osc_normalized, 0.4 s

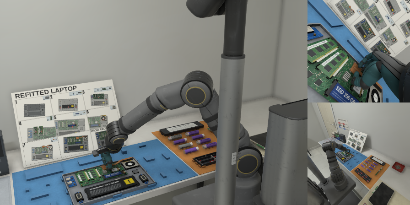R 412 330 10, 1 0 -100, 100 -1 1, 7, tips 15 25 90, 15 54 91, 5 36 62. Base. Camera -607 621 637, 85 -41 -34, -44 -90 -2

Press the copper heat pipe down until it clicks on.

[-0.003, -0.004, -0.074, 0.000, 0.000, 0.000, 0.90, 0.002, 0.025, -0.005, 0.004, -0.018, -0.008, 0.000, 0.000, -0.007, 0.000, 0.000, 0.000]
